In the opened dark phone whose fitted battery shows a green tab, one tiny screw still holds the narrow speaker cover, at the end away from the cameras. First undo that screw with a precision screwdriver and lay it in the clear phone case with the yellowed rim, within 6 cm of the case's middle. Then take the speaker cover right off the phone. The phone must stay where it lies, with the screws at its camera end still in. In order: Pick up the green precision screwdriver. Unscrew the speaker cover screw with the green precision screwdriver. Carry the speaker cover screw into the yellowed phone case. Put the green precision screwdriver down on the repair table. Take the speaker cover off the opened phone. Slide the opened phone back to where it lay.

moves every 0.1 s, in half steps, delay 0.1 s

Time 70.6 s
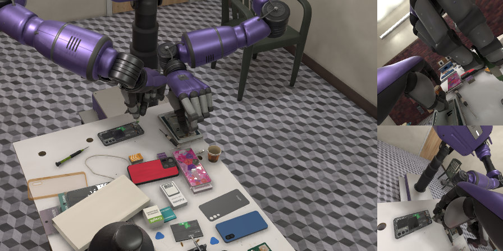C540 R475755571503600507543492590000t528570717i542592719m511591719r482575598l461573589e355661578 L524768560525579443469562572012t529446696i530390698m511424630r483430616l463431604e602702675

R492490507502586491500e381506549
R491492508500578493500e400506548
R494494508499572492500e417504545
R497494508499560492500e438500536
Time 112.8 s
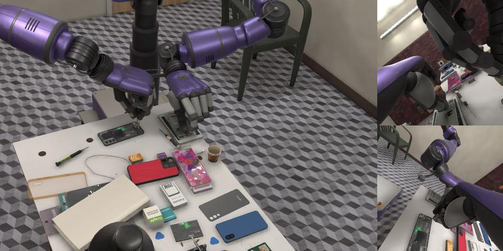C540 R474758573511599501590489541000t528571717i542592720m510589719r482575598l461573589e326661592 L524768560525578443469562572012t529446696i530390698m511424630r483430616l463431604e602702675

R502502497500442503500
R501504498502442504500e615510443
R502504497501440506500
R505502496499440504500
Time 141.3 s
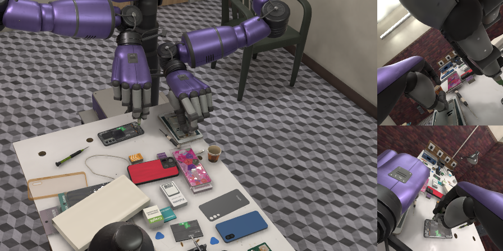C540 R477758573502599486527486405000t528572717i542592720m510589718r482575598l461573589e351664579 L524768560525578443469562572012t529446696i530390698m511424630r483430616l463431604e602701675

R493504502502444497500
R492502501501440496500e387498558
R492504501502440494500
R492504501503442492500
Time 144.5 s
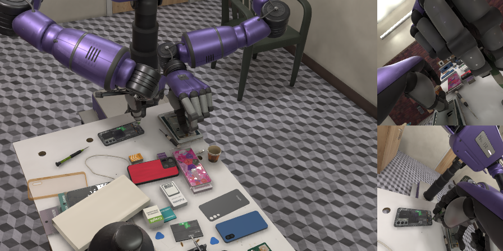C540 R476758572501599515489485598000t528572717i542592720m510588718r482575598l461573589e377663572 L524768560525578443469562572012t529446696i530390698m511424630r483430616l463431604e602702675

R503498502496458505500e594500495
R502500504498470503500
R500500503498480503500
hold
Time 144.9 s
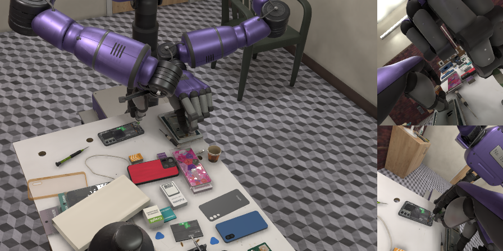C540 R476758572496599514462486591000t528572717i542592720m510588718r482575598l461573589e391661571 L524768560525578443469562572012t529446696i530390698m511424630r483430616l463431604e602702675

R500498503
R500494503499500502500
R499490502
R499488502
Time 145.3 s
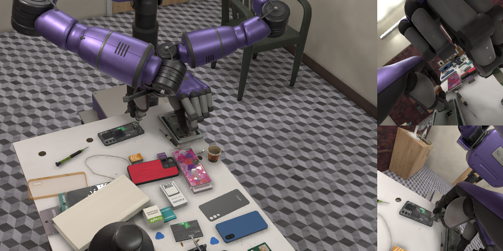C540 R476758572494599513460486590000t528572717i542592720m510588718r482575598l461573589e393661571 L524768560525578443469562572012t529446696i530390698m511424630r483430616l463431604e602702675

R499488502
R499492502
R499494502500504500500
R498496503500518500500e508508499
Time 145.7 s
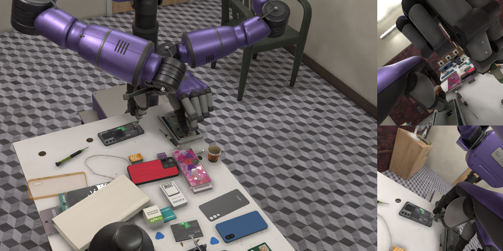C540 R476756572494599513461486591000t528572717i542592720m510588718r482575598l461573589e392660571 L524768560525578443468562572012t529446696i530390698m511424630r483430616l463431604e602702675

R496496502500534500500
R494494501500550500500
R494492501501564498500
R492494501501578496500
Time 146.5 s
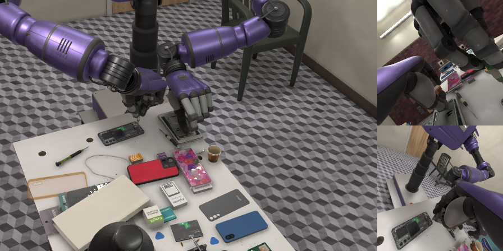C540 R475755572504599511558489581000t528572717i542592720m510588718r482575598l461573589e350661579 L524768560525578443468562572012t529446696i530390698m511424630r483430616l463431604e602702675

R492492504502584491500e383506553
R494492505502578491500e398500554
R495492506500562490500e429500542
R496492505499548492500
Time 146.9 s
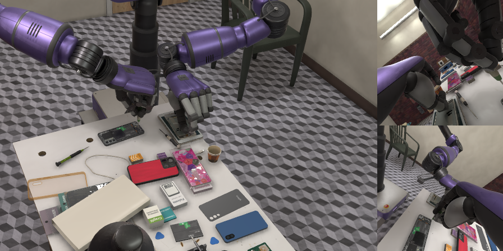C540 R475754573510599507591488540000t528572717i542592720m510588718r482575598l461573589e331659589 L524768560525578443469562572012t529446696i530390698m511424630r483430616l463431604e602702675

R496496505499544494500
R496496505500542497500
R497494508500538497500
R500494507498534496500
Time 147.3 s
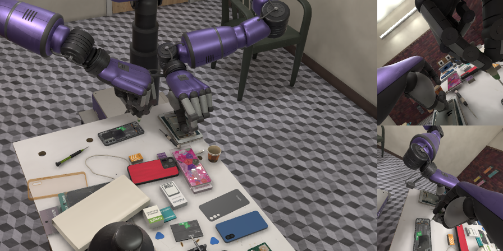C540 R475754573513599503599487503000t528572717i542592720m510588718r482575598l461573589e318657598 L524768560525578443468562572012t529446696i530390698m511424630r483430616l463431604e602702675

R501496506497532498500e503486500
R498496506498530499500
R500496507498530499500
R500498507498530499500
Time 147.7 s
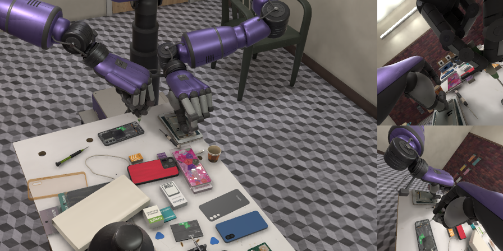C540 R475753573515599499597486481000t528572717i542592720m510588718r482575598l461573589e315655601 L524768560525578443468562572012t529446696i530390698m511424630r483430616l463431604e602702675

R500498507498532499500
R501498506499534502500
R501498506499534502500
R502498507497534500500
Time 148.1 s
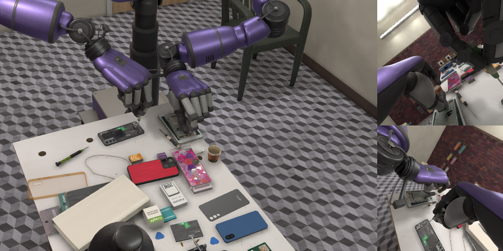C540 R475753573514599495587485453000t528572717i542592720m510588718r482575598l461573589e314658601 L524768560525578443469562572012t529446696i530390698m511424630r483430616l463431604e602702675

R502500507497536500500
R502500507499538502500
R504500505500546503500
R504500505500556503500e597504433
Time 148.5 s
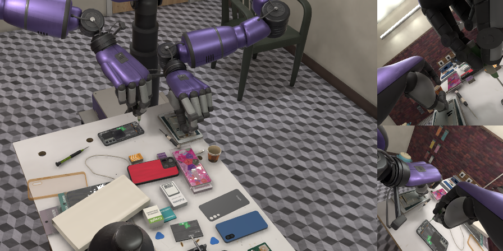C540 R475753573513599491571484431000t528572717i542592720m510588718r482575598l461573589e318660598 L524768560525578443469562572012t529446696i530390698m511424630r483430616l463431604e602702675

R505500506498560503500
R506500505498560503500e646502422
R506504505500560507500e660498422
R506502505501552508500
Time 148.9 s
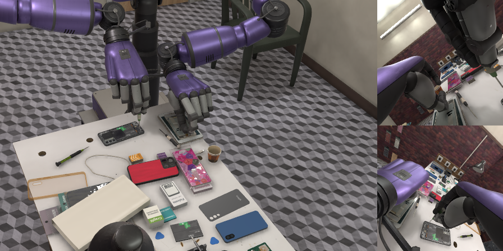C540 R476753574510598486526484405000t528572717i542592720m510588718r482575598l461573589e344662582 L524768560525578443469562572012t529446696i530390698m511424630r483430616l463431604e602702675

R506498505500540510500
R504498505498524509500
hold
hold
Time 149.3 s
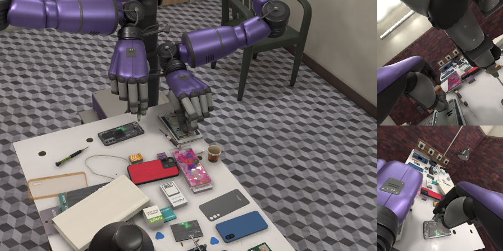C540 R476753574504599484506484402000t528572717i542592720m510588718r482575598l461573589e360663576 L524768560525578443468562572012t529446696i530390698m511424630r483430616l463431604e602702675

hold
R499504504
R501510506
R502514504
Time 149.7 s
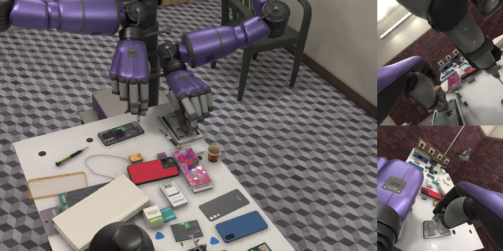C540 R476754574503599484507484402000t528572717i542592720m510588718r482575598l461573589e361663576 L524768560525578443469562572012t529446696i530390698m511424630r483430616l463431604e602702675

R500514503
R499510504
R498508503
R499506502e504498498
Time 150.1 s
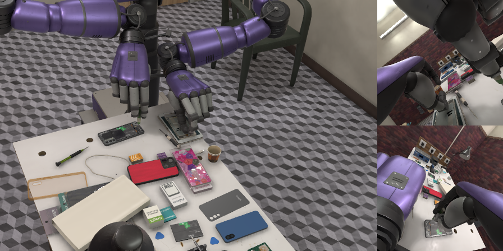C540 R476757574503599484507484402000t528572717i542592720m510588718r482575598l461573589e362665576 L524768560525578443469562572012t529446696i530390698m511424630r483430616l463431604e602702675

R499504502e504496498
R500502503e507502498
R498504503e506512499
R499504502e506512499
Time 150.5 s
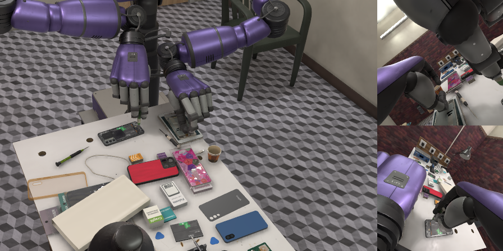C540 R476758574503599484507484402000t528572717i542592720m510588718r482575598l461573589e362665576 L524768560525578443469562572012t529446696i530390698m511424630r483430616l463431604e602702675

Re506508499
hold
R498504503
hold
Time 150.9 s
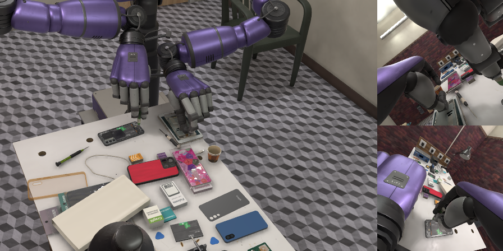C540 R476758574503599484507484402000t528572717i542592720m510588718r482575598l461573589e362665576 L524768560525578443469562572012t529446696i530390698m511424630r483430616l463431604e602702675

R498504503502492501500
R498504503502482501500
R496504502501472498500
R493504502500462497500e416496529
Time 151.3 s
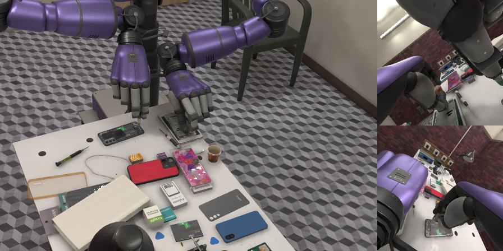C540 R476758574504599485520484403000t528572717i542592720m510588718r482575598l461573589e355664578 L524768560525578443468562572012t529446696i530390698m511424630r483430616l463431604e602702675

R492504501502450497500
R490504500502444497500
R488504499502440494500e379494565
R490504500502440494500
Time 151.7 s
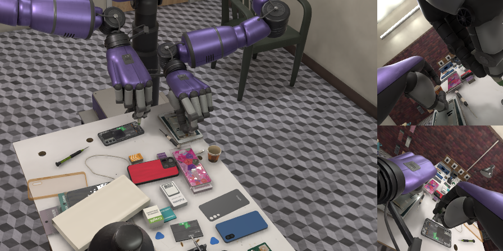C540 R476758574507599487553486416000t528572717i542592720m510588718r482575598l461573589e338662585 L524768560525578443469562572012t529446696i530390698m511424630r483430616l463431604e602702675

R490504500502444494500
R490504497503448492500
R491504496503454492500
R492504497500462493500e483488512
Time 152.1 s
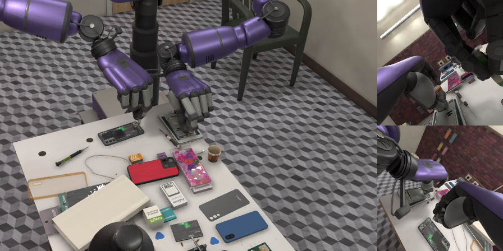C540 R475758574512599494586486450000t528572717i542592720m510588718r482575598l461573589e317659599 L524768560525578443469562572012t529446696i530390698m511424630r483430616l463431604e602702675

R495504496500466493500
R495504496501468496500
R495504496502474497500
R495504496501476498500
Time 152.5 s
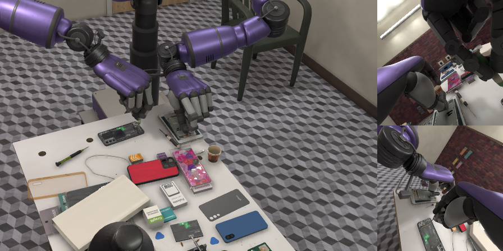C540 R475758574516599498595484474000t528572717i542592720m510588718r482575598l461573589e315655601 L524768560525578443469562572012t529446696i530390698m511424630r483430616l463431604e602702675

R497504498501476498500
R497504498501476498500
R498504496502474501500e533516472
R498504499502472501500
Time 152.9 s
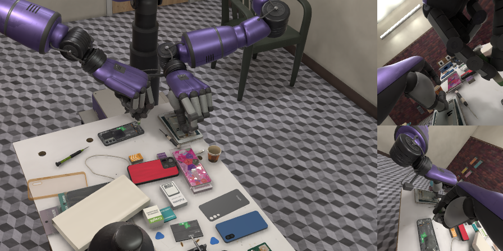C540 R474758573516599501599484494000t528572717i542592720m510588718r482575598l461573589e316654600 L524768560525578443469562572012t529446696i530390698m511424630r483430616l463431604e602702675

R499504502503472500500e533534472 Le500508503
R500504500501470498500
R498504499500462500500
R500504497502456501500
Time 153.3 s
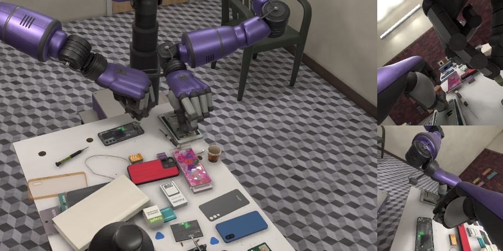C540 R474758573516599504597484520000t528572717i542592720m510588718r482575598l461573589e320660596 L524768560525578443469562572012t529446696i530390698m511424630r483430616l463431604e602702675

R501504498503450500500
R502504497502444501500e591520441
R504504498502440501500
R506504499502440504500e619514437
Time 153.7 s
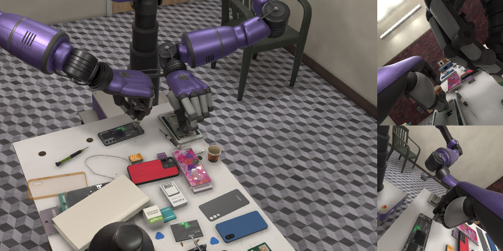C540 R474758572514598510583482553000t528572717i542592720m510588718r482575598l461573589e329663590 L524768560525578443469562572012t529446696i530390698m511424630r483430616l463431604e602702675

R506504499501442506500
R506502499499440504500e631510445
R504504501499440504500
R506502499498440506500e641508455
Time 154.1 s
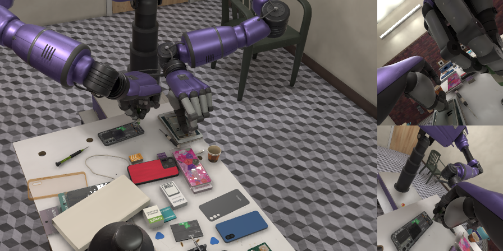C540 R475758572510598516550482585000t528572717i542592720m510588718r482575598l461573589e349665580 L524768560525578443469562572012t529446696i530390698m511424630r483430616l463431604e602702675

R506502502498440506500
R508504503498440506500e643504469
R506504502498440506500e644504475
R506502502496440505500e642492481
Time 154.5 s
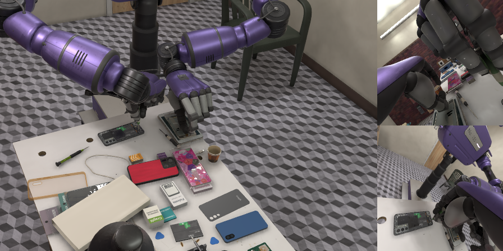C540 R475758571502598518507482598000t528572717i542592720m510588718r482575598l461573589e371665573 L524768560525578443469562572012t529446696i530390698m511424630r483430616l463431604e602702675

R506504505496444505500
R505502504496452505500e609500494
R502504504496464505500
R503502502496474505500
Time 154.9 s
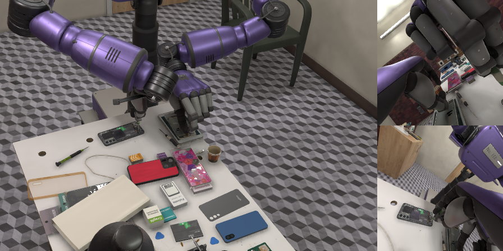C540 R476758571495598517469482593000t528572717i542592720m510588718r482575598l461573589e390663571 L524768560525578443469562572012t529446696i530390698m511424630r483430616l463431604e602702675

R500502503498484503500
hold
R498500503499498502500
R498496503
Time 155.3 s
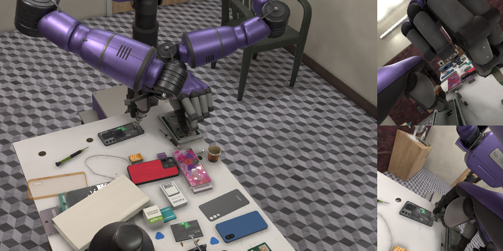C540 R476758571492599515460483590000t528572717i542592720m510588718r482575598l461573589e396662571 L524768560525578443469562572012t529446696i530390698m511424630r483430616l463431604e602702675

R499492502
R499488502
R499488502
hold
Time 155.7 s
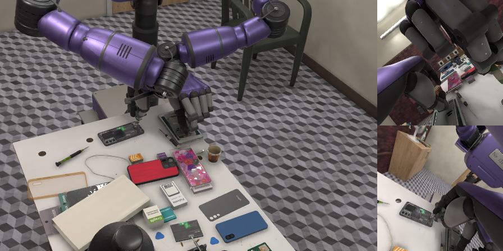C540 R476756571492599515460483590000t528572717i542592720m510588718r482575598l461573589e396661571 L524768560525578443469562572012t529446696i530390698m511424630r483430616l463431604e602702675

R498496503500510500500
R496496502499524502500e500506500
R494496501500540500500
R494494501501556498500
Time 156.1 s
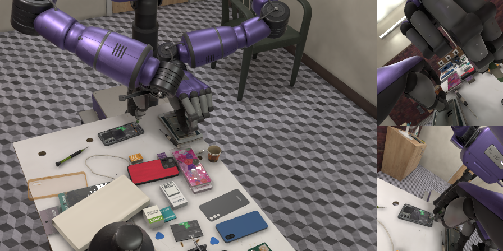C540 R476756571493599515476484596000t528572717i542592720m510588718r482575598l461573589e390660571 L524768560525578443468562572012t529446696i530390698m511424630r483430616l463431604e602702675

R492494501501570498500
R489494502502580497500
R488492503501584496500
R490492503502584494500e370514533
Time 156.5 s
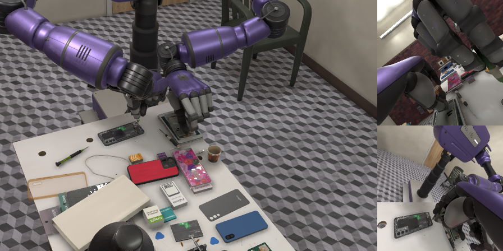C540 R475755572499599516525485596000t528572717i542592720m510588718r482575598l461573589e372662573 L524768560525578443469562572012t529446696i530390698m511424630r483430616l463431604e602702675

R491492506500584493500e372506542
R491492506500586493500e376504550
R491490506502584491500e381502556
R492492507502576491500e401502553
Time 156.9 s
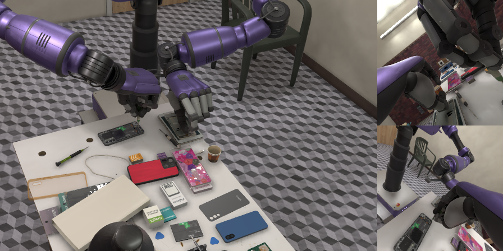C540 R475755572507599512578487561000t528572717i542592720m510588718r482575598l461573589e342661583 L524768560525578443469562572012t529446696i530390698m511424630r483430616l463431604e602702675

R494494508500560493500e429500542
R495492506499548494500
R497492508499544494500
R497496508498542496500
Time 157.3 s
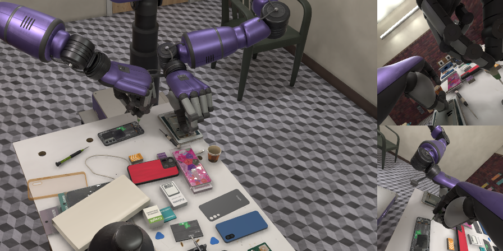C540 R474754572513599507597486520000t528572717i542592720m510588718r482575598l461573589e323658594 L524768560525578443468562572012t529446696i530390698m511424630r483430616l463431604e602703675

R498498506500536497500
R500496507500532497500
R500496507498530499500e504484498
R498496509498528499500
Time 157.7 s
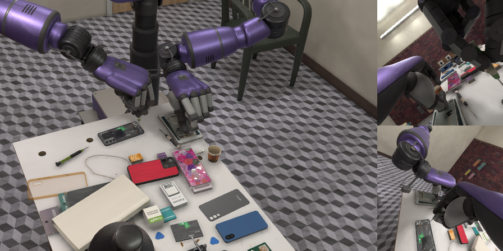C540 R474754573516599502598484488000t528572717i542592720m510588718r482575598l461573589e315655601 L524768560525578443469562572012t529446696i530390698m511424630r483430616l463431604e602702675

R500496507498528499500e508506493
R500500507499528502500e508522489
R500500507499530502500
R501498508497532500500
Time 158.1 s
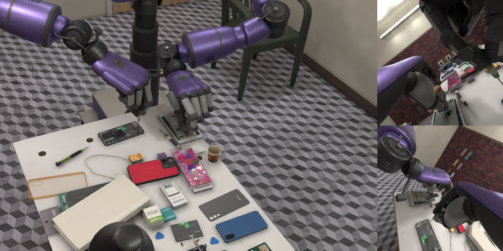C540 R474754573516599499594485468000t528572717i542592720m510588718r482575598l461573589e313658602 L524768560525578443469562572012t529446696i530390698m511424630r483430616l463431604e602702675

R501498508497534500500
R502500507500534500500
R504500505500534500500
R502500507499534502500
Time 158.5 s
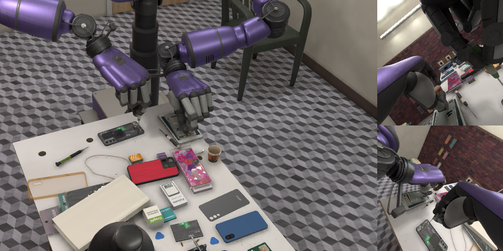C540 R475753574516599495581484444000t528572717i542592720m510588718r482575598l461573589e313661602 L524768560525578443469562572012t529446696i530390698m511424630r483430616l463431604e602702675

R504500508499544504500
R505500506499554504500
R506502505499560504500e617502420
R505502506499560504500e643502419
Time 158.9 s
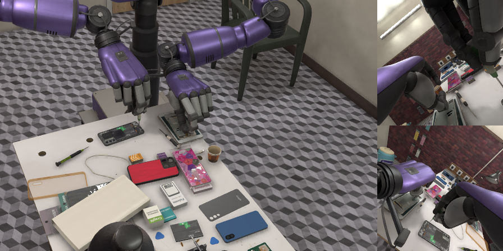C540 R475753574514598489548484414000t528572717i542592720m510588718r482575598l461573589e328664590 L524768560525578443468562572012t529446696i530390698m511424630r483430616l463431604e602702675

R508500506500560507500e660506420
R508502506501554508500e656506432
R506504505500542510500
R504500505500524510500
